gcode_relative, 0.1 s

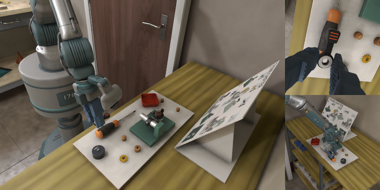R 552 -60 89, 24 4 -97, 96 11 25, 24. Base. Camera 978 -271 585, -56 54 -62, 66 75 5

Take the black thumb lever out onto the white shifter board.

G91 G1 X-6.2 Y-12.8 Z-6.6 A-0.2 B-0.2 C0.1 S18.1
